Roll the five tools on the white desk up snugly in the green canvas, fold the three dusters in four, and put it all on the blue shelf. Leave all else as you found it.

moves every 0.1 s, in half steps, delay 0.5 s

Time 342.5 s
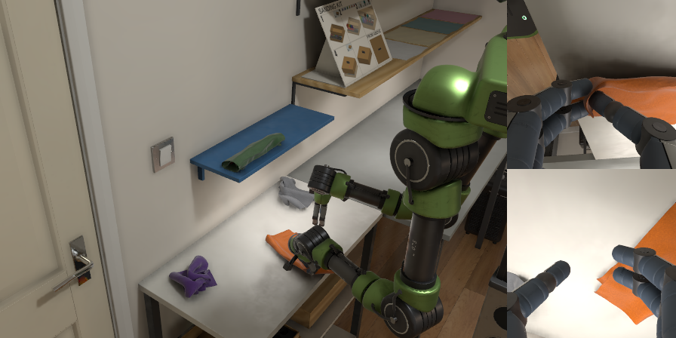C529 R563745602503598517477517404040t500471646i512528647m488528647e639698547 L547759555527590534433492574000t500506643i512492645m488493645e589699450

R560500487507458502500
R560500487507458502500
R555498488506460500500
R550498488506466500500
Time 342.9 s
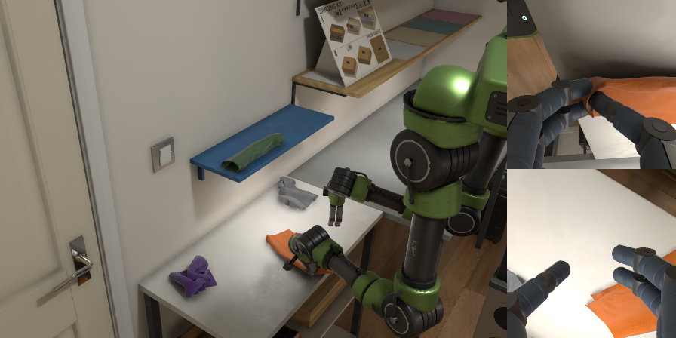C529 R573744601500598521499521402040t500471646i512528647m488528647e654700542 L547759555527590534433492574000t500506643i512492645m488493645e589699450

R543498489504472501500
R531498492
hold
hold
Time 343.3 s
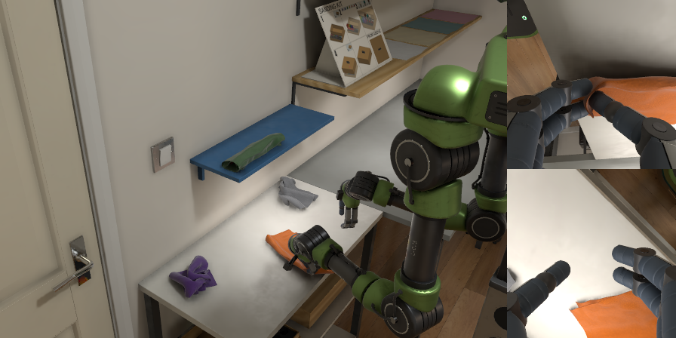C529 R582744600494597523521524405040t500471646i512528647m488528647e668699536 L547759555527590534433492574000t500506643i512492645m488493645e589700450

hold
hold
hold
hold
